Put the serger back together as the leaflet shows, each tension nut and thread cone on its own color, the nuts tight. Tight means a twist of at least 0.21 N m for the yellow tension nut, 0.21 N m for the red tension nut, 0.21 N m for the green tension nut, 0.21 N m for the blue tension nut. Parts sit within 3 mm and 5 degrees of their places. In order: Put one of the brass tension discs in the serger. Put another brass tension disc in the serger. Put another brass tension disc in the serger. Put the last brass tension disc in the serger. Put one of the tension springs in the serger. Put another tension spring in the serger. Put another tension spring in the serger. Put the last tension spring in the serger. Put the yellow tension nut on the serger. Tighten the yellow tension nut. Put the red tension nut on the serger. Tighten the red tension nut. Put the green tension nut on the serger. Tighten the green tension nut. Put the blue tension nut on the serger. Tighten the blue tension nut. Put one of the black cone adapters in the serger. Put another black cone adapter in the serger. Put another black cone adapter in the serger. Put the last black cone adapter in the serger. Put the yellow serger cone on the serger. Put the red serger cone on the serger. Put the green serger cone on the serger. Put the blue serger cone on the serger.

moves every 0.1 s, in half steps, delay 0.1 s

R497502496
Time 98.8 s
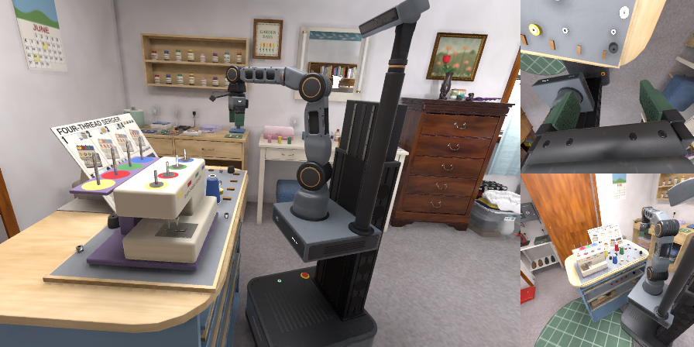C519 R476541525499600500468500595094e544501482

R498500498
R498492500e519488492
R498482500e519476492
R498472498e519464492
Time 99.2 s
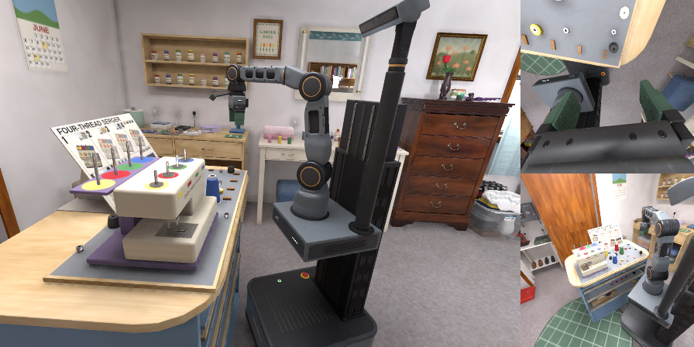C519 R476539525499600500467500595094e545499482

R498464498e519458492
R496454499e519454492
R496446499e517454493
R498450498e519454492
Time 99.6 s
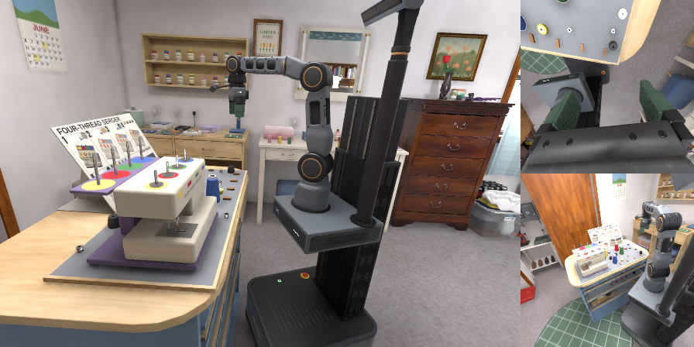C519 R476530525500600500467500595094e544493482

R498458498e521454492
R498462500e521454492
R496460501e519454492
R498458498e521454492
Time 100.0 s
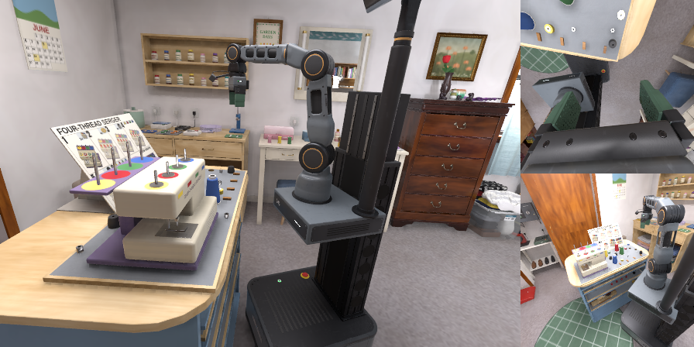C519 R476520525500600500467500595094e544483483

R498456498e521454490
R498460498e521454490
R496460499e521454492
R496462499e521454492
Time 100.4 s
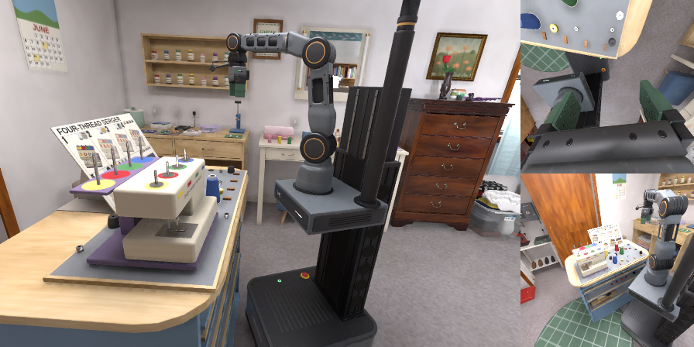C519 R476510525500600500467500595094e544472483

R498458498e521454492
R498458500e521456490
R498458500e521456492
R496460499e521456490
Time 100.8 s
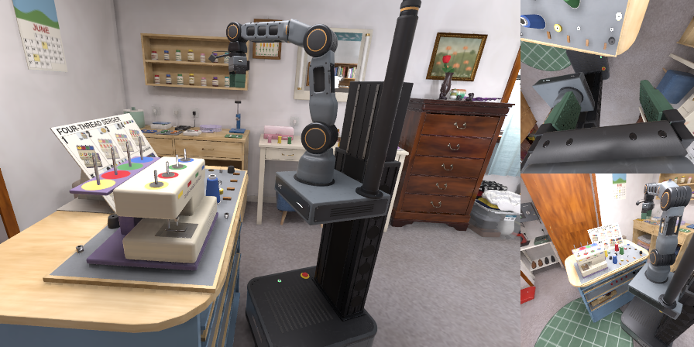C519 R476502525499600500467500595094e544465483

R496462499e522456490
R498464498e522456490
R498462498e522456490
R498460498e522456490
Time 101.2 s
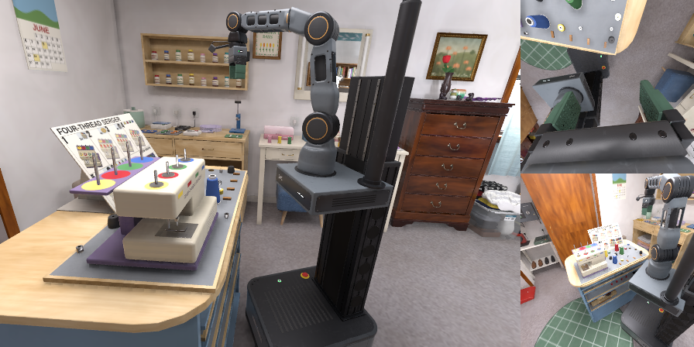C519 R476494525500600500467500595094e544457483

R496460499e522456490
R496464499e522454490
R498472498e524454489
R498482500e524464489
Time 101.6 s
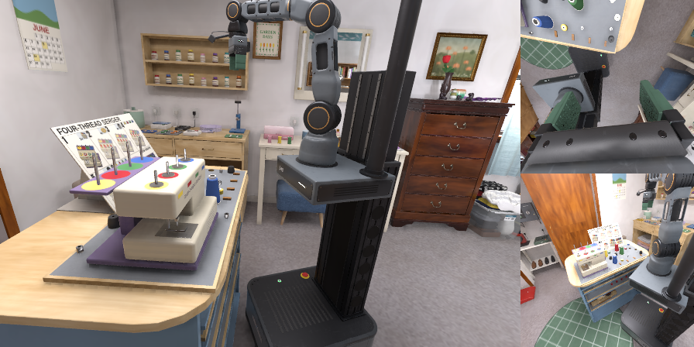C519 R476485525500600500467500595094e544445483

R498490500
hold
R496500499
hold
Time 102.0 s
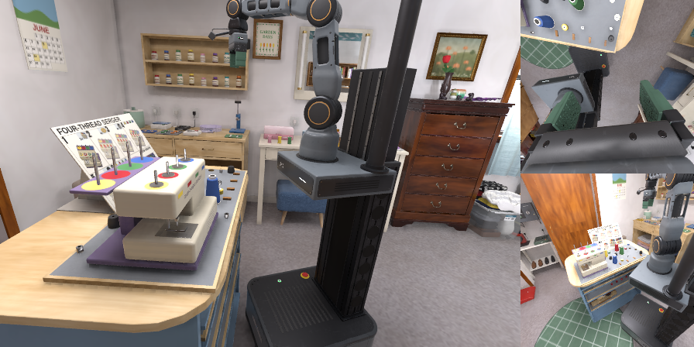C519 R476483525499600500467500595094e544443483

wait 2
B500500495
B500500484
B501500468
B501500454
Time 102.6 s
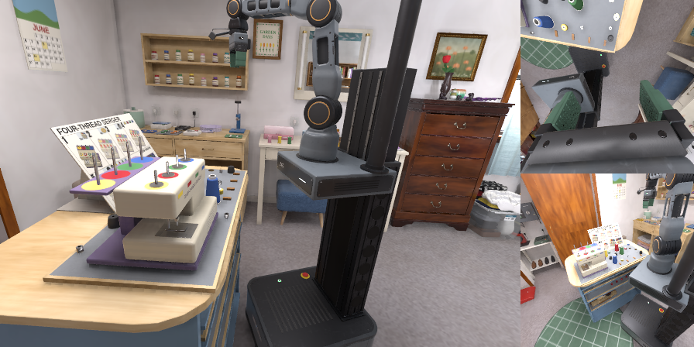C519 R477483527499600500469500595094e544444483

R498502500 B501500442
B501500434
B501500427
B501500425
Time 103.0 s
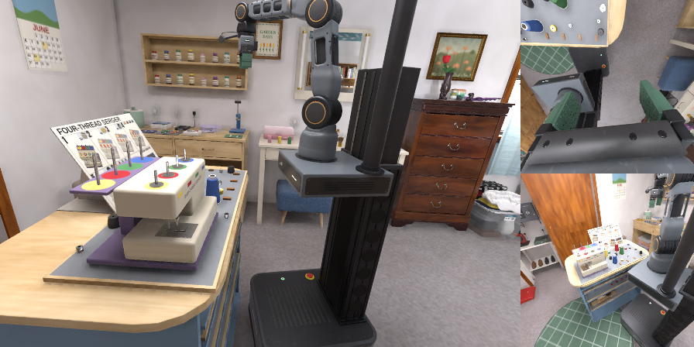C519 R485483541500600500484500599094e544444487

B501500425
B501500428
B503500431
B503500441
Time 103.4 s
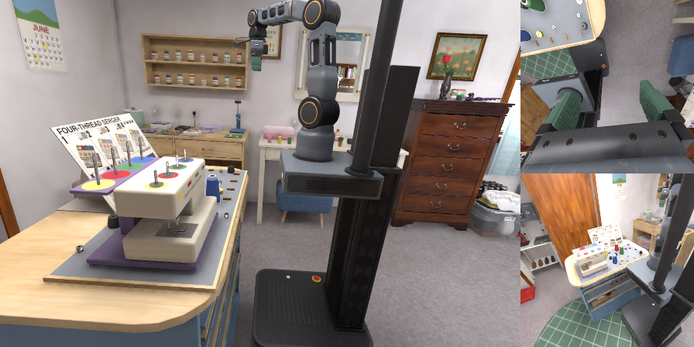C519 R496485559501600500508500600094e547443491

B502500452
B501500467
B501500484
R498500500
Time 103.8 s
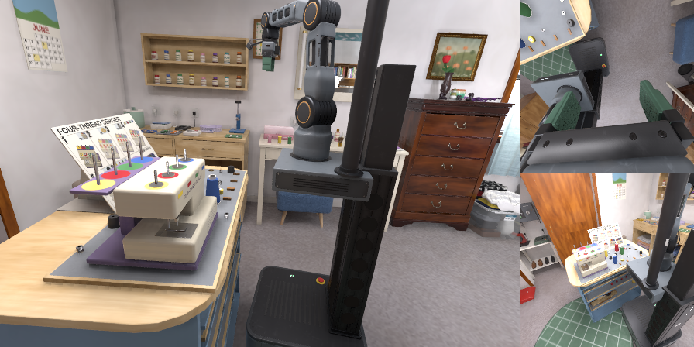C519 R509483566500600500519500598094e548443492

hold
R496500499
hold
hold
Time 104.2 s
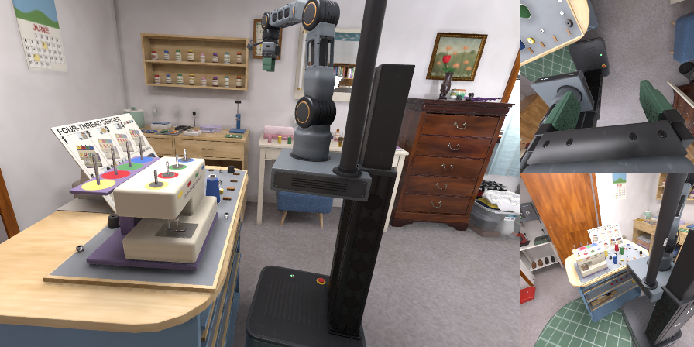C519 R509483566500600500520500598094e548443492

hold
hold
R491494496500500500460
R482492489500500500460
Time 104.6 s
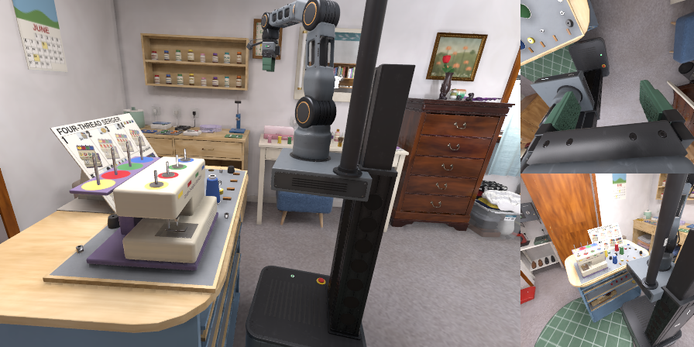C519 R509483566500600500520500598094e548443492

R463508476500500500460
R447530467
R429546458500498500460
R420556454500496500464
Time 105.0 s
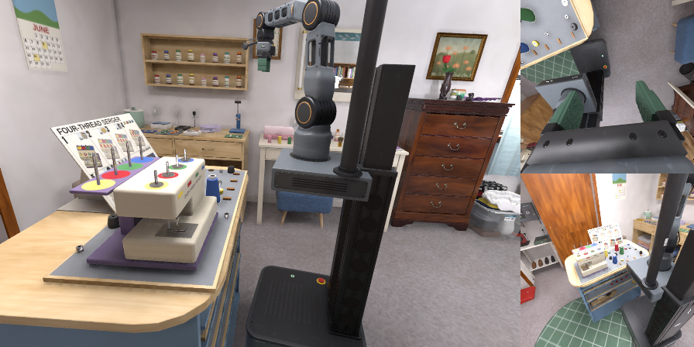C519 R500487561500600500520500598073e547443491

R418564452
R420566452500496500500
R420566452
R418566452498496502500
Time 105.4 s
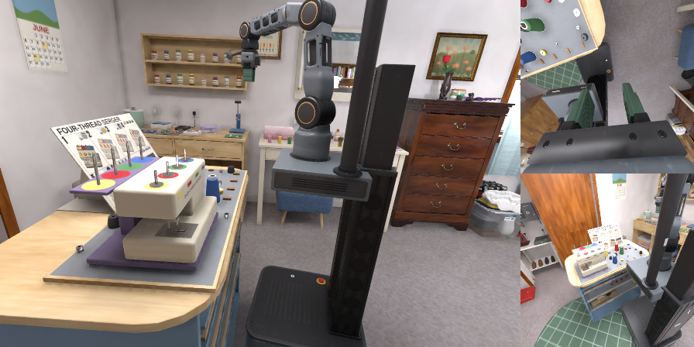C519 R483500551501600501517499599042e543444493

R420566452498496502500
R420568452500496502500
R420568452500496500500
R420568452500496500500
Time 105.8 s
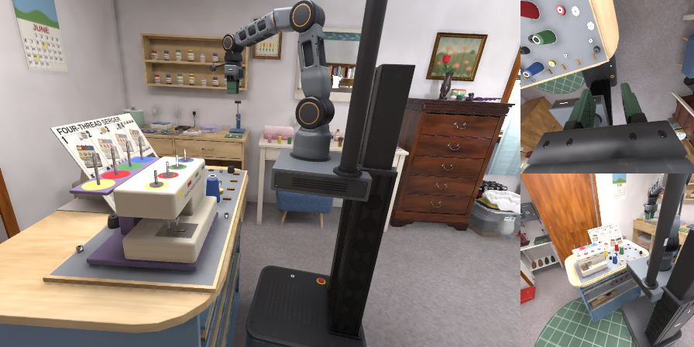C519 R468512542500600501515499599042e536445496

R420568452498496502500
R420568452498494502500
R418570454
R418572454500496500500
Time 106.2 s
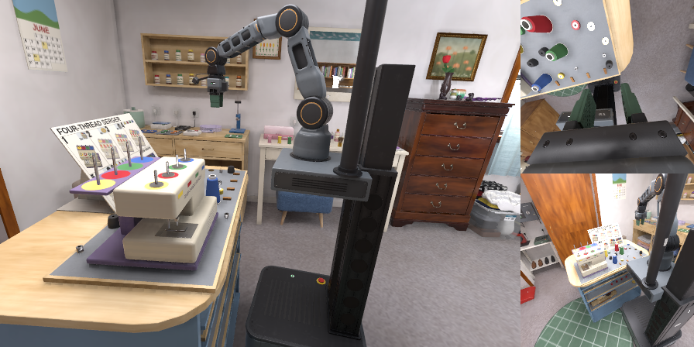C519 R451526532500600500512500599042e523449498

R422572454500496502500
R424574453500496502500
R425576457500496502500
R425578457500496500500
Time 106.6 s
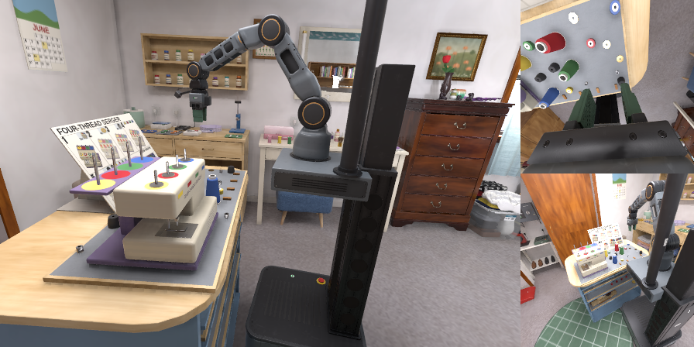C519 R433543521500600500508500600042e504460499

R427578459500496500500
R429582460498496502500
R432588462498496502500
R438590465500496502500
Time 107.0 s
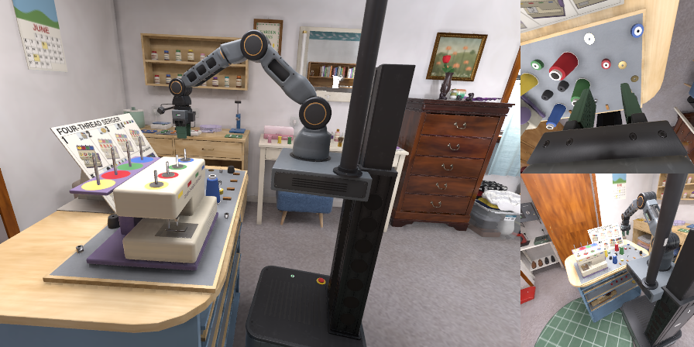C519 R420558513501600500506500600042e493470498

R447594469500496502500
R457592476
R473578487
R487560494
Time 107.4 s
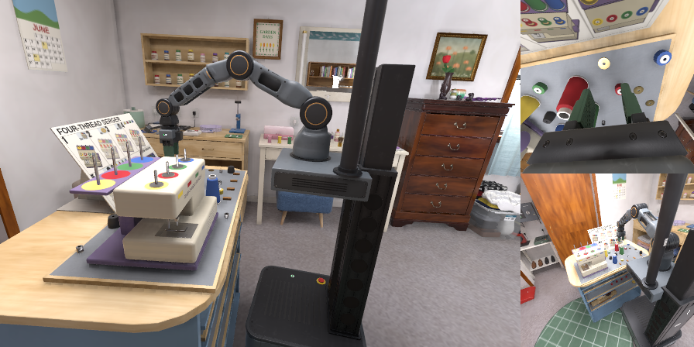C519 R407579506500600500503500600042e480490496

R496538501
R498522500
R498510500500500500500
hold
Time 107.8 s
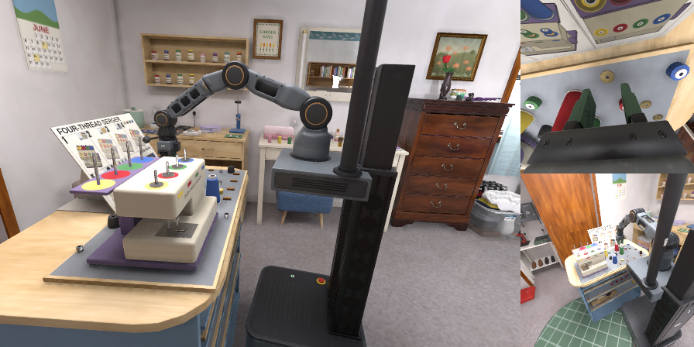C519 R406586506500600500503500600042e478494496

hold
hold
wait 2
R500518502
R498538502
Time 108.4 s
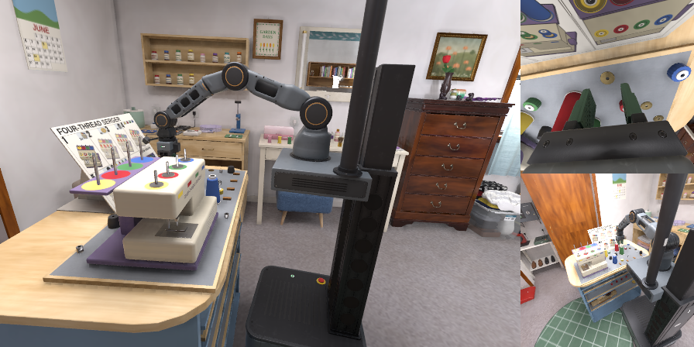C519 R406586506500600500503500600042e478494496

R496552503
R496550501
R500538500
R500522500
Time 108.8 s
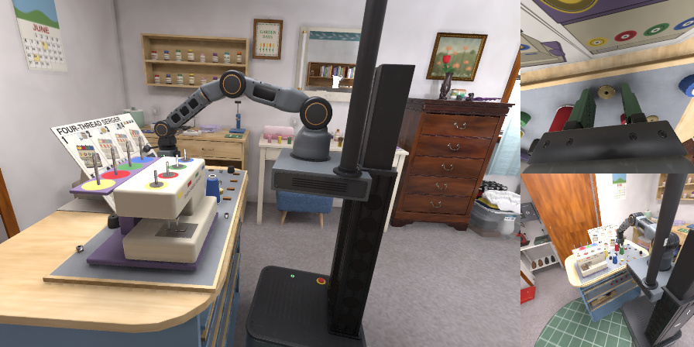C519 R406597506500600500503500600042e476501496

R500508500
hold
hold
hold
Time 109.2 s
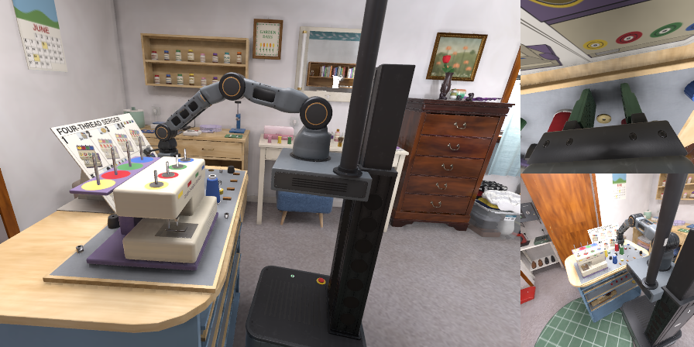C519 R406598506500600500503500600042e476503496

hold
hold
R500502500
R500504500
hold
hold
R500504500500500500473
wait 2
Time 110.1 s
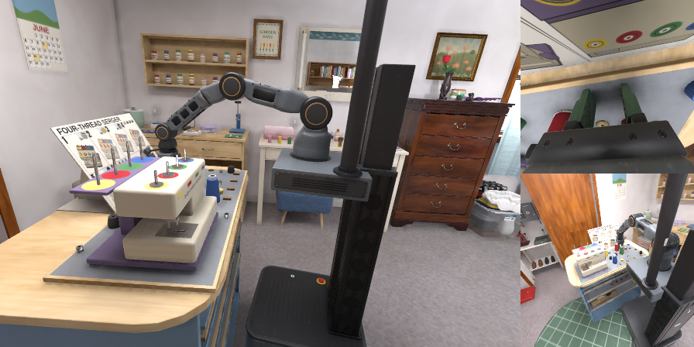C519 R406598506500600500503500600042e476503496

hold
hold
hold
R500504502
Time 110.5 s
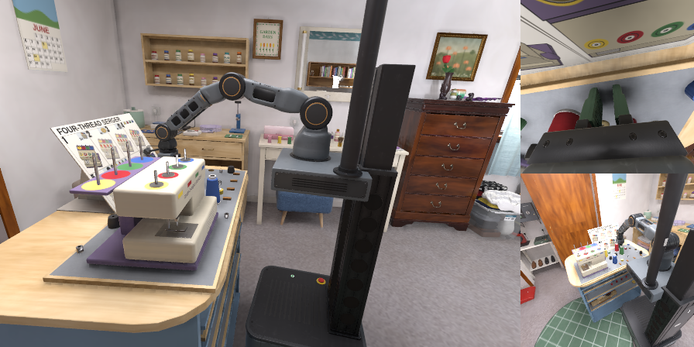C519 R406598506500600500503500600015e476503496

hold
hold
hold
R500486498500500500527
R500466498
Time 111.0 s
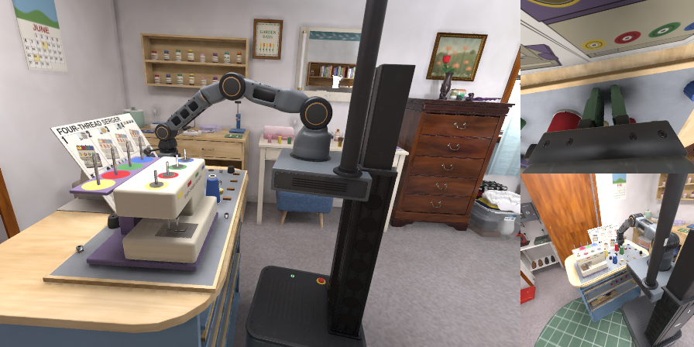C519 R406598506500600500503500600015e476503496

R498450500
R500450500
R500464500
R500478500
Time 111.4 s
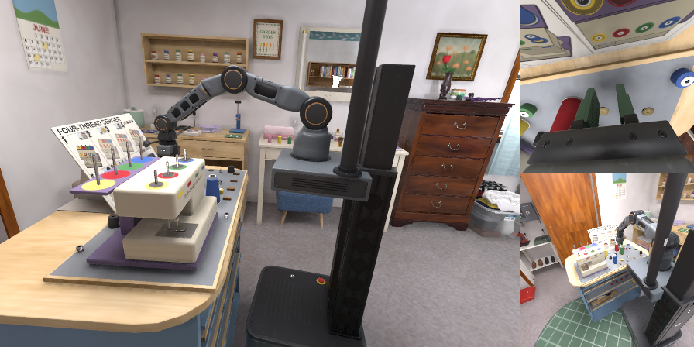C519 R406588506500600500503500600038e478496496

R500490500
hold
hold
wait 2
R502486500500492500500
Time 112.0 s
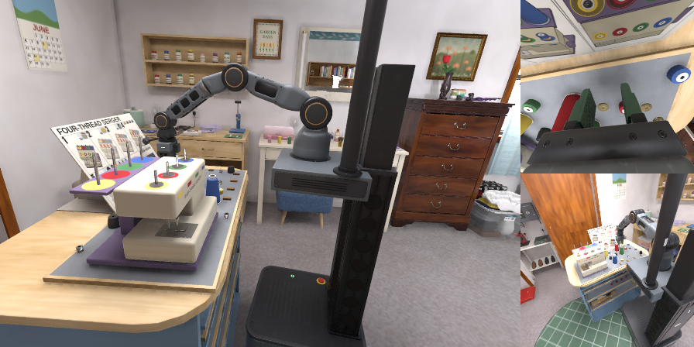C519 R406587506500600500503500600042e478495496

R508472499500484500500
R516470497500466500500
R524480496500450500500
R529488494500440500500
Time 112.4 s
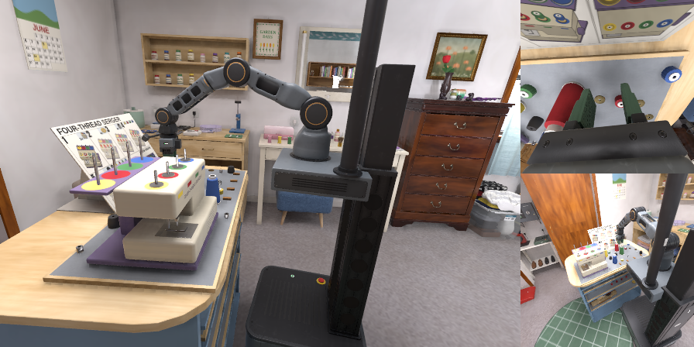C519 R409582506500600500480500598042e481489496

R533492494500438500500
R535496491500436498500
R533500492500438498500
R533504494500438500500
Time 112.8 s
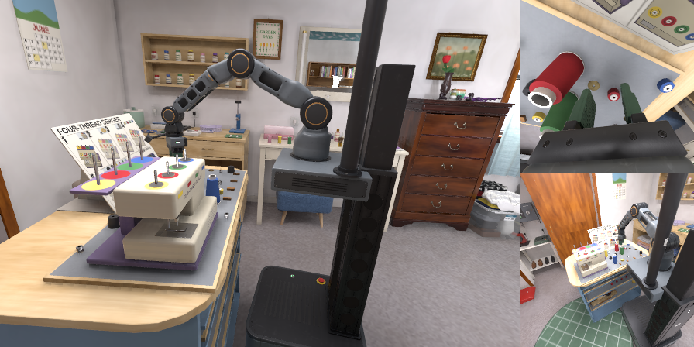C519 R415581504500600500443500582042e483484495

R535504493500436500500
R533508494500436500500
R529512494500440500500
R524518496500452500500
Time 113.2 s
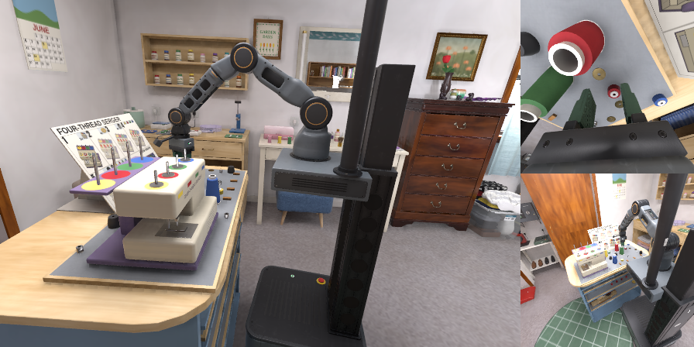C519 R423583503500600500410500544042e486478494

R516520497500466500500
R508520499500482500500
R504516499
R500508500
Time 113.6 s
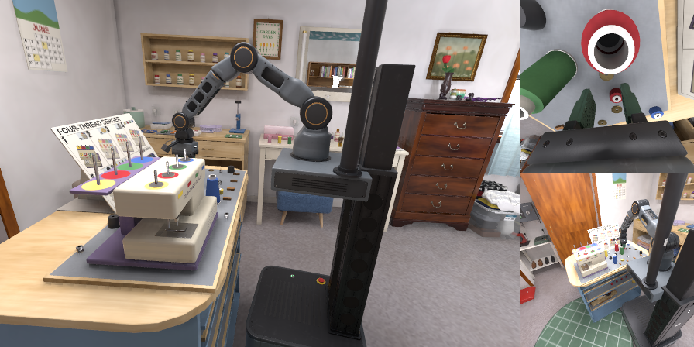C519 R425587502500600500404500529042e486479494

R500504500
hold
hold
hold
R498518500
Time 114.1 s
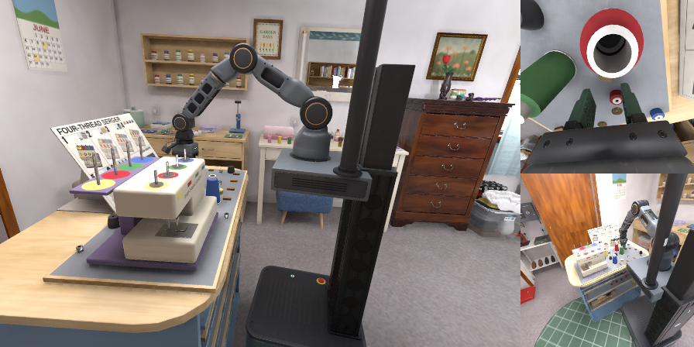C519 R425588502500600500404500529042e486479494

R498536500
R500548500
R500546500
R500534500
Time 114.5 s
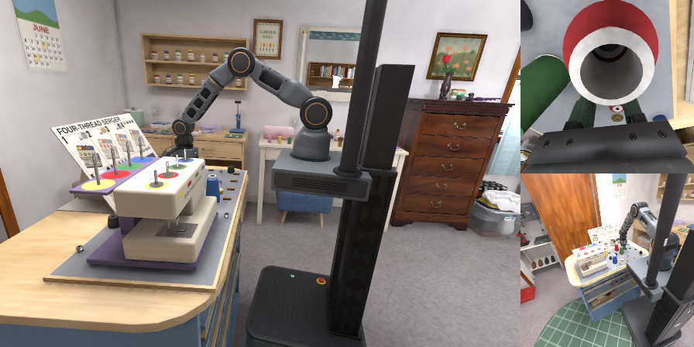C519 R425595502500600500404500529042e482485495

R500520500
R500508500
hold
hold
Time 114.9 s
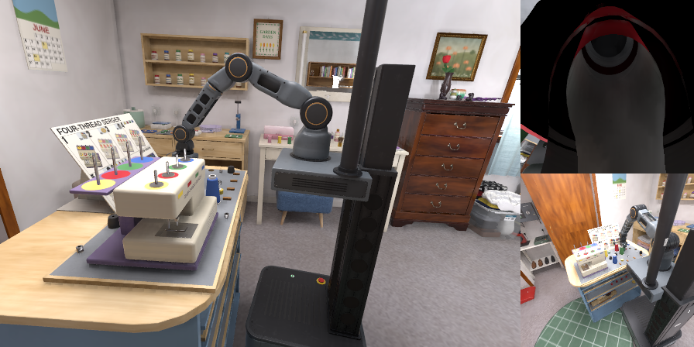C519 R425598502500600500404500529042e481487495

R500504500500500500473
hold
hold
hold
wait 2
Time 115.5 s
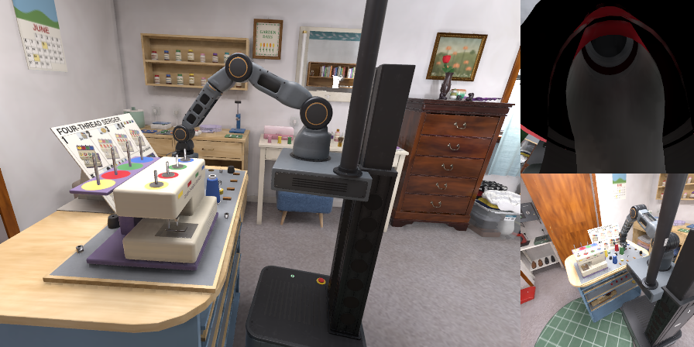C519 R425598502500600500404500529028e481487495

hold
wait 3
R502486502
R502468502
R500442498500502500500
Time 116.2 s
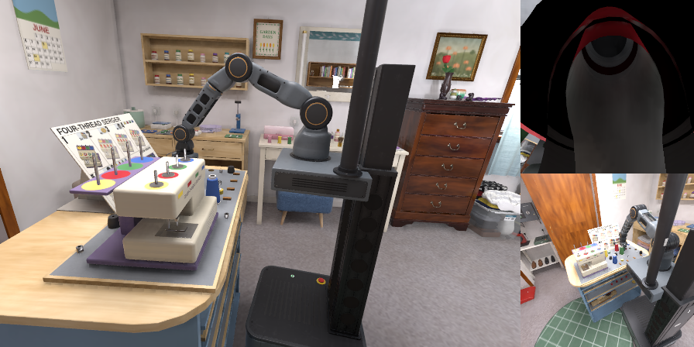C519 R425597503500600500404500529026e483485495

R500426490500504498500
R502410477500510498500
R506400466500516500500
R509400451500522500500
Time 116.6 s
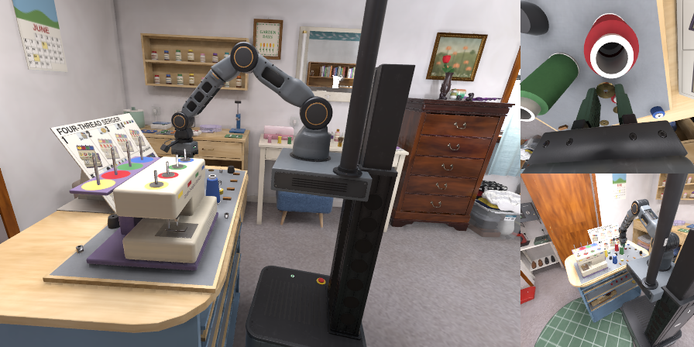C519 R425583500500600500405500533026e487477493

R513408439500526498500
R513416426500528498500
R515422420500530500500
R518432413500530500500
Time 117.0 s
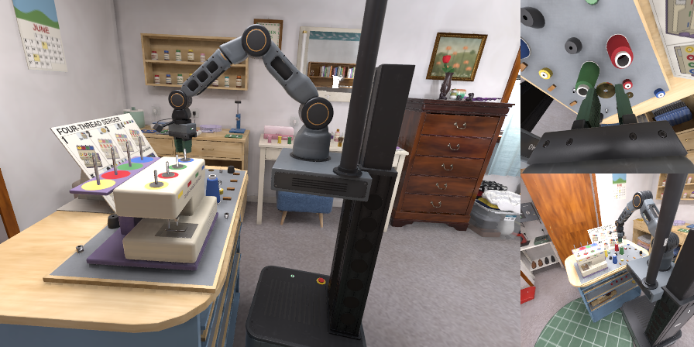C519 R428563488500600500413500549026e497465487

R519438407500530498500
R518446403500530498500
R518450401500530500500
R519454399500530500500
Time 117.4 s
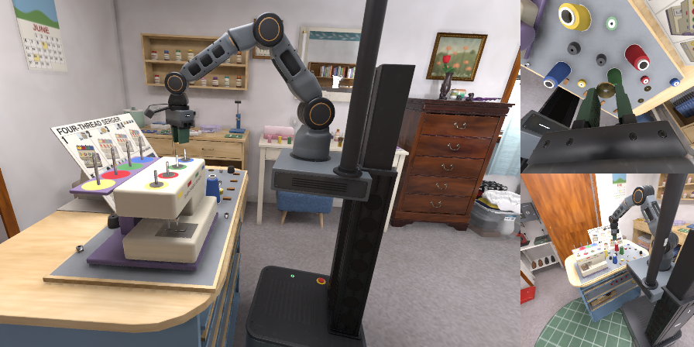C519 R432549467500600501428500569026e506458477

R519458397498530500500
R519460395498530500500
R521462394500530500500
R521466394500530500500
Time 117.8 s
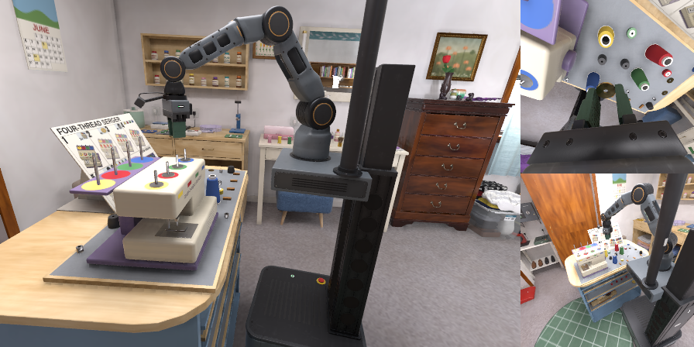C519 R436541448500600500442500582026e509457472

R521470394500530500500
R520474392498530498500
R522476392498530500500
R522482392500530500500
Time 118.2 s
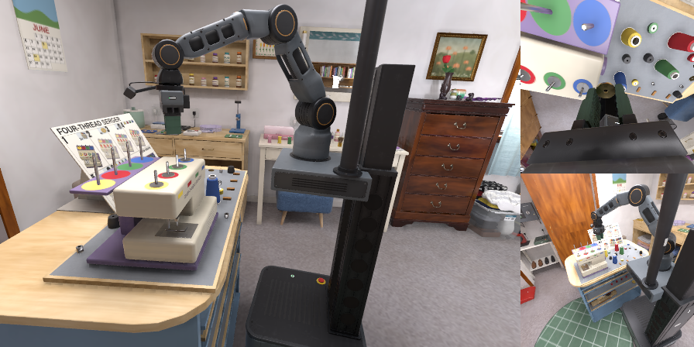C519 R440534425500600500462500592026e510458463

R522486390500530500500
R522494390498530500500
R522500390498530500500
R522506390500528500500
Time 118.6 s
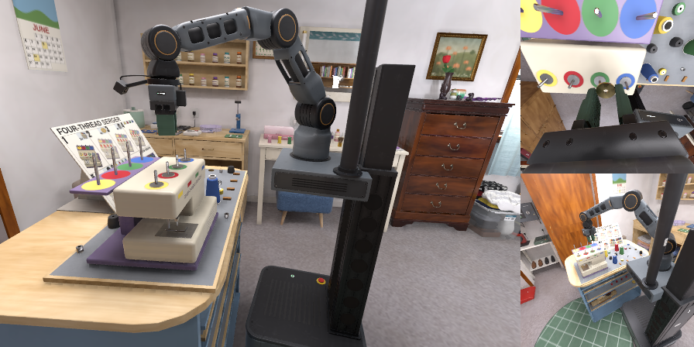C519 R446531399500600500486500599026e509466450

R520510392500524500500
R519516399498518500500
R520520411498512500500
R514528436
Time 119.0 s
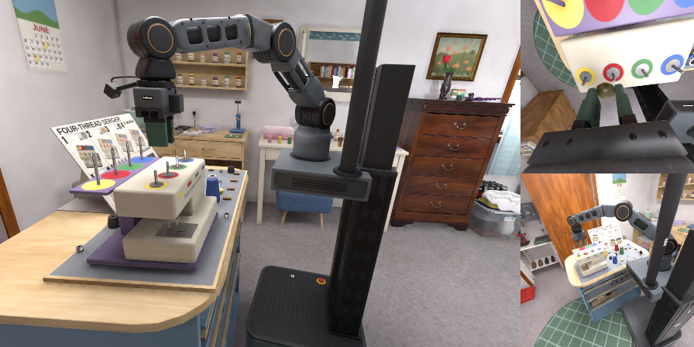C519 R450533377500600500502500600026e507478437

R507532464
R501526486
R499518496
R498508500
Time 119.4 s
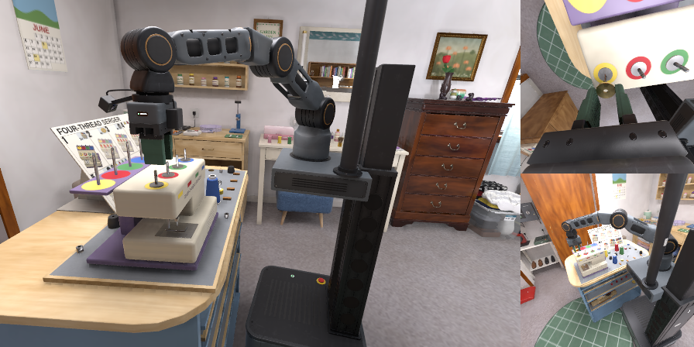C519 R451539370500600500503500600026e506483433

R500504500
R500500500
hold
hold
hold
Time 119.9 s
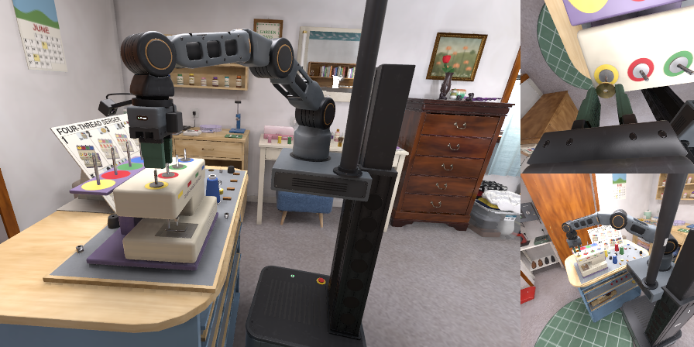C519 R451540370500600500503500600026e506484433

hold
R498498502
hold
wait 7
R504510499
